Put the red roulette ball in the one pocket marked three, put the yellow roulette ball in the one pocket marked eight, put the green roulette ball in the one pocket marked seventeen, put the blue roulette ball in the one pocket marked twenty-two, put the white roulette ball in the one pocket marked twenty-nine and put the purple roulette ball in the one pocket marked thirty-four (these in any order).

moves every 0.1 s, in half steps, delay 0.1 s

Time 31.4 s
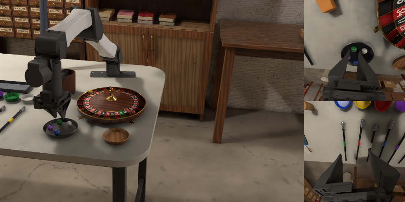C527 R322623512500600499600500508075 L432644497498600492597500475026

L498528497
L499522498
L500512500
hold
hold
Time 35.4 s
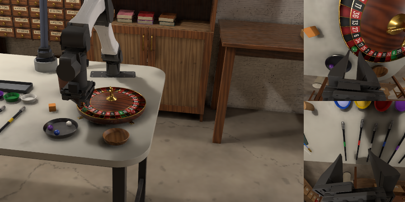C527 R322623512500600499600500508075 L449640512501600501598499480026

L460480425476494506500
L449508408472492506500
L444528404471492508500
L450540410472492509500
L459540421476492508500
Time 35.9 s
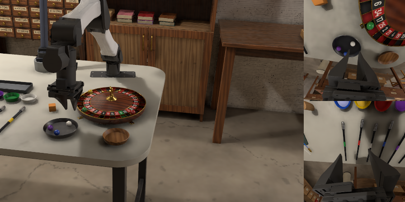C527 R322623512500600499600500508075 L440637494497598482599501485026

L470536442483494508500
L483526465491496505500
L493514485
hold
hold
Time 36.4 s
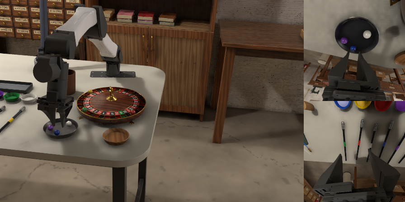C527 R322623512500600499600500508075 L434644482493595470599504489026

L499502498
L498504497
L494514495
L492526493498502501500
L492528493
L495524494500500500500
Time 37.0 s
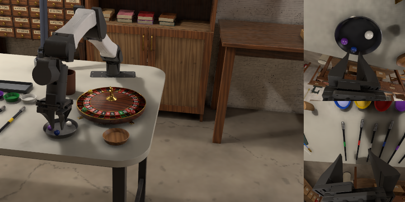C527 R322623512500600499600500508075 L433646482493595470599504488026

L496512495
hold
hold
hold
L500502500500500500488
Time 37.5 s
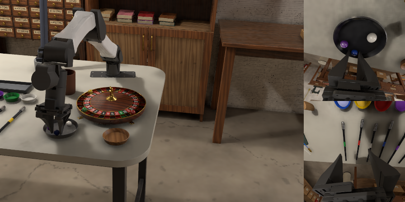C527 R322623512500600499600500508075 L432649481492595470599504488026

hold
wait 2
L498494501
L498480501
L505460504
L515438506502500499500
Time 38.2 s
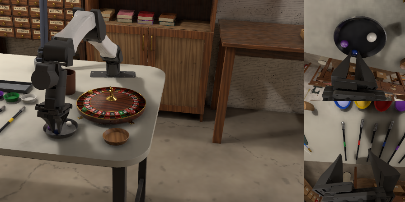C527 R322623512500600499600500508075 L432648481492595470599504488017

L534428514505500496500
L564426521505500494500
L586442530508498494500
L595462538509498493500
L596478542511498494500
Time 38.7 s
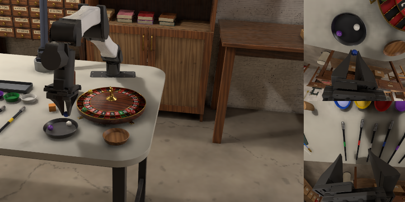C527 R322623512500600499600500508075 L443633484496596473599501489017

L595492548511498494500
L593498555514498495500
L589500560514498495500
L582502563512498496500
L579500570512498499500
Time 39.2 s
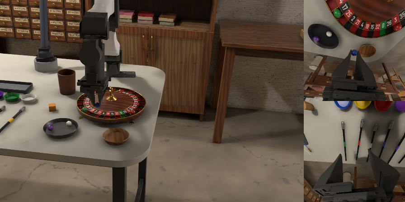C527 R322623512500600499600500508075 L465631495501598482600497491017

L573500575512500499500
L565498581512500499500
L559502586512498499500
L555506591513498500500
L552516596511498501500
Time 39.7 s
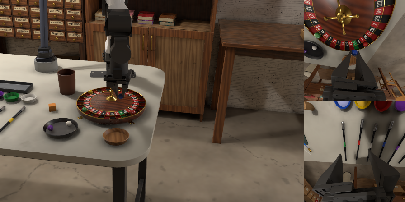C527 R322623512500600499600500508075 L482631513503600491600497492017

L550526600511498501500
L546534596510496503500
L539538586510494503500
L529534566507494502500
L517528542504496502500
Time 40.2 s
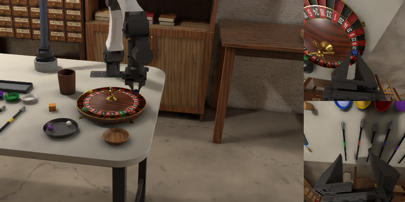C527 R322623512500600499600500508075 L493637535502600500600498495017

L509518521
L505508509501500502500
L501502504
hold
hold
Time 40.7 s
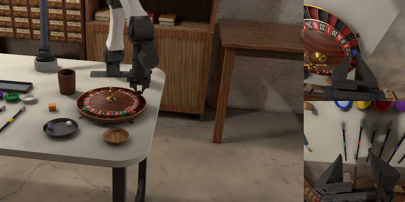C527 R322623512500600499600500508075 L496641541500600502600500497017

L501510502
L502518503500500500500
L503518500
L502510499500500500509
hold
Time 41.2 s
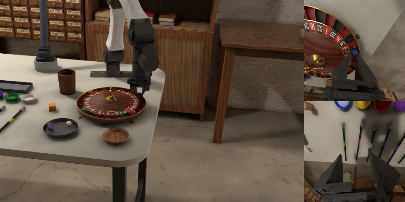C527 R322623512500600499600500508075 L496644541501600502600500497019

hold
hold
hold
hold
L501488502
L500470500
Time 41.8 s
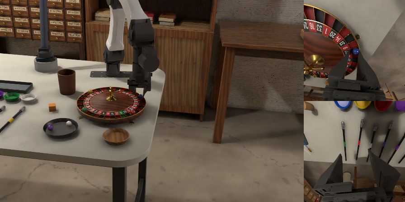C527 R322623512500600499600500508075 L496644541500600502600500497026

L495446491
L486430478499502498500
L469422456497504500500
L450426435497504500500
L438448424497502500500
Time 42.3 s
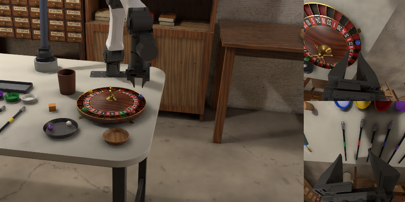C527 R322623512500600499600500508075 L493631537501600501600499495026

L432468419497502500500
L425486419497500500500
L423496423497500500500
L418508427497498500500
L415520429496498501500
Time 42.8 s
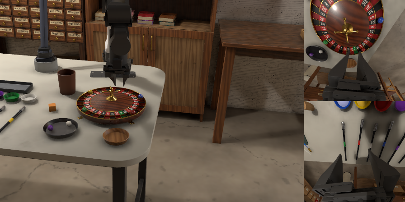C527 R322623512500600499600500508075 L477624518501600499600499494026

L413534436496496501500
L409544441496496501500
L404554445496496501500
L402560449496496501500
L409560454496494501500
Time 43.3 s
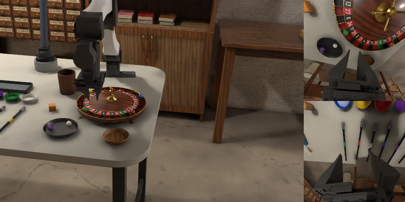C527 R322623512500600499600500508075 L456632503500600495600500496026

L418558460
L442546471498496501500
L467532483
L485518494
hold
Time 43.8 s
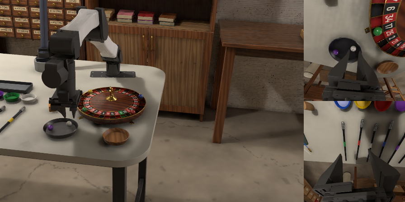C527 R322623512500600499600500508075 L440643496499600493600501500026

L499506498
hold
hold
L500512497
L502524496
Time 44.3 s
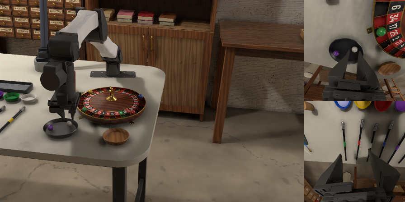C527 R322623512500600499600500508075 L440645495499600493600501499026

L500526497
L500520500
L501512502
L501508502
hold
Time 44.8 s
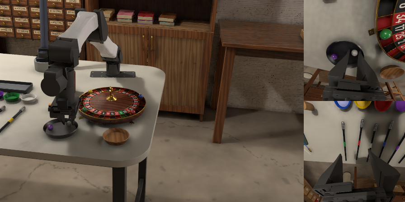C527 R322623512500600499600500508075 L440649495499600493600501500026

hold
L499498498500500500488
hold
L502500499
hold
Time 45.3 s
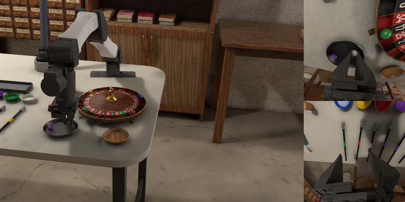C527 R322623512500600499600500508075 L440649495499600493600501500017

L500500500
L500488500
L503472500
L514452505500498500500
L529438511500496500500
L558434523502492499500
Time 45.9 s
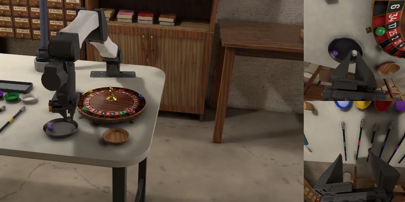C527 R322623512500600499600500508075 L441643495499600493600501500017

L586444532503488498500
L603462542504486499500
L607480546504484499500
L610492557506484498500
L607496564506484501500
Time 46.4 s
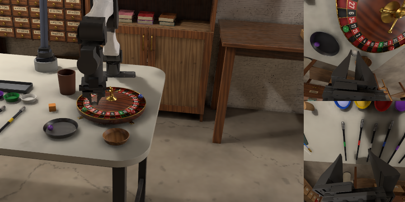C527 R322623512500600499600500508075 L462633504501600496599500511017

L605500570506482501500
L599506573506482501500
L594512579506480501500
L586520585506480501500
L576526583504480502500
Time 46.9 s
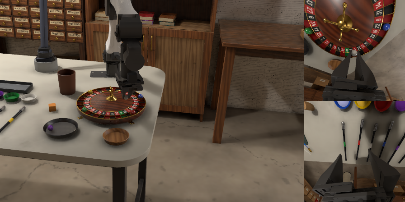C527 R322623512500600499600500508075 L486635520501600500596499526017

L564530569503482500500
L545526549503488500500
L526518530501492502500
L512510516
L505504506
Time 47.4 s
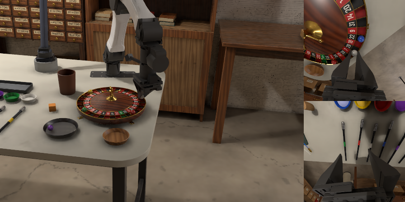C527 R322623512500600499600500508075 L498640533501600502593499537017

hold
hold
L500510497
L499518496
L500516497
L500510497500502500509
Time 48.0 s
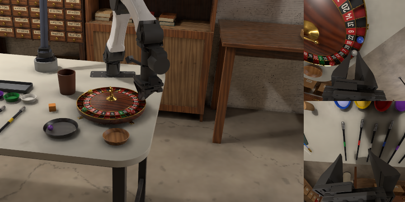C527 R322623512500600499600500508075 L498643533501600502593499538017

L499506498
hold
hold
hold
L500490500
L499476498500500500500
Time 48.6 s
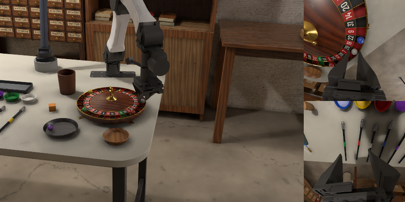C527 R322623512500600499600500508075 L498643533501600502593499537026

L491460489499498498500
L483452475497494500500
L466458450494486499500
L449472428493478498500
L437484415492470499500
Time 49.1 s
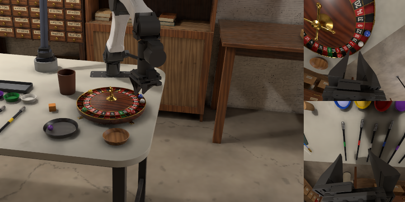C527 R322623512500600499600500508075 L494635526501600500591499543026

L429490411490468500500
L424496415490466500500
L420502420490464503500
L417502428491464505500
L413502433489464506500
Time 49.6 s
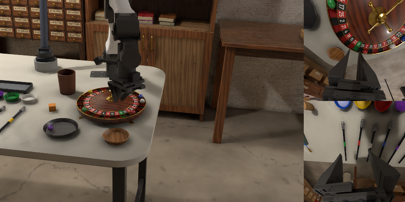C527 R322623512500600499600500508075 L477633506502600492576504565026

L406500441489464506500
L398502450489464509500
L393506456490464510500
L388514463491464512500
L384526468493464513500
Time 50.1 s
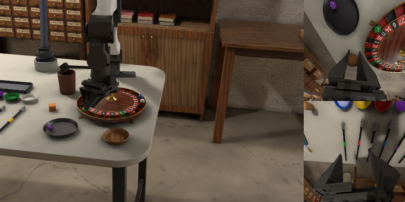C527 R322623512500600499600500508075 L454634494499599484553514583026

L384534474493466513500
L391540480493470513500
L406542487494474512500
L434538493497480510500
L462526497499488506500
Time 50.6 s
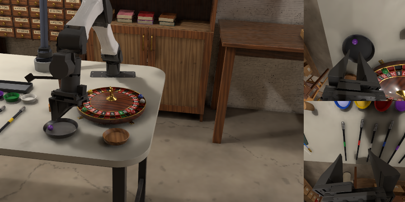C527 R322623512500600499600500508075 L429642489494597477529524593026

L482514499
hold
hold
hold
L500516497
L501528494
